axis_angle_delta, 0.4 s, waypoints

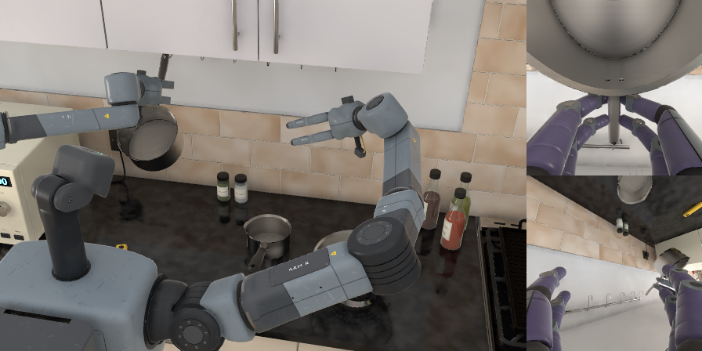R 736 -367 456, 64 58 -50, -67 74 0, 151, tips 22 -87 176, 22 87 176, -22 87 176, -22 -87 176. L 873 130 437, 89 -1 -46, 1 100 0, 0, tips 22 10 174, 22 -6 174, -22 -16 174, -22 17 174. Camera -757 -524 1274, 82 17 -55, 20 -98 0

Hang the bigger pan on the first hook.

right position: -0.1 0.0 0.1; rotation: 0.24 -0.97 0.11 0.1; thumb: 0.0 0.0 0.0; index: 0.0 0.0 0.0; middle: 0.0 0.0 0.0; ring: 0.0 0.0 0.0
left position: 1.3 -0.2 2.2; rotation: 0.09 0.96 0.27 2.0; thumb: 0.0 -1.6 -0.8; index: 0.0 2.4 -1.3; middle: 0.0 2.9 -1.4; ring: 0.1 -2.9 -1.4
